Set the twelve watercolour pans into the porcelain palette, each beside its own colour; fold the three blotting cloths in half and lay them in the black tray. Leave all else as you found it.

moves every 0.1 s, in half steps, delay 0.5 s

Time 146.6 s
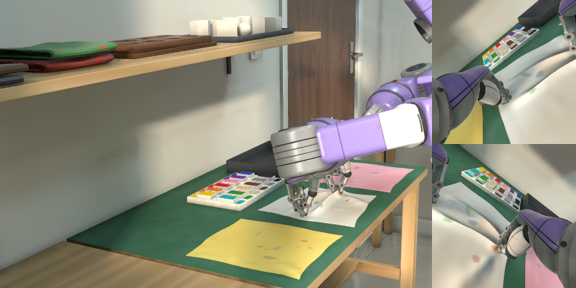C513 R577630664498600500417498556000t513532624i523544623m506547624r490540560e646565708 L550630625498600501583502444000t515454624i525453625m506454625r490457556e537572543

Rt508544476m497481487 L512490497t500524501i500474502m501473502r500501505
Rr499502499 Lt499538501i499462501m501463501r500503507
L502502499t499536501i500471500m501470501r500501506
L500510500t499523499i498481498m499481499r500501505
L500516500r500500503
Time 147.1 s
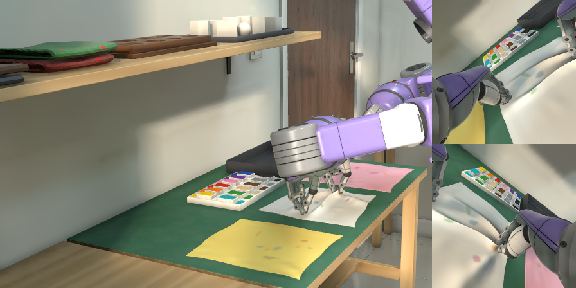C513 R577629664498600501417498556000t513533624i523545624m506547624r490541557e646565708 L551628625498600501582503442000t516454624i526453625m506454625r490457556e537572543

L500514500
L500510500
hold
hold
hold
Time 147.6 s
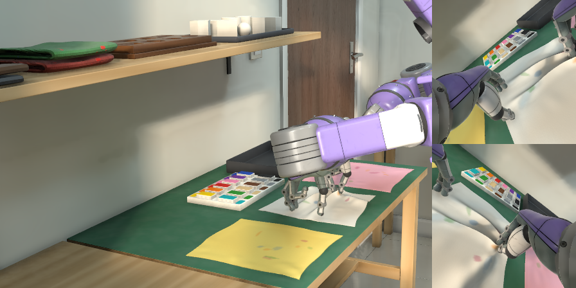C513 R577629664498600501417498556000t513533624i523545624m506547624r489543555e646565708 L552629624498600501582503442060t515491625i525416626m507416626r490459565e537572543

Lt500494500i500505500m500504500
Li500506500m500505500
Li500506500m500505500
Lt500494500i500506500m500505500
Li500505500m500505500
Li500505500m500505500
Lt501495500i500505500m500505500
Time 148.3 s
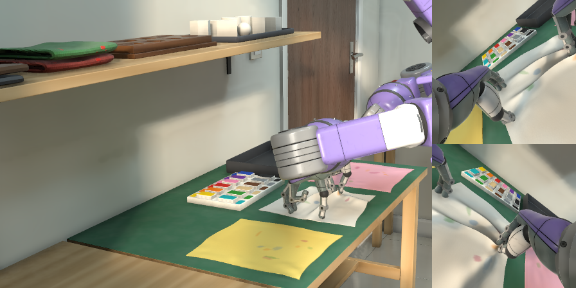C513 R577629664498600501417498556000t513533624i523545624m506547624r489543555e646565708 L552630624498600501582502442062t515492624i524415625m506415626r490459566e537573543

Li500504500m500505500
Lt501495500i500504500m500505500
Lt500494500i500504500m500505500
Li500504500m500505500
Lt500494500i500504500m500505500
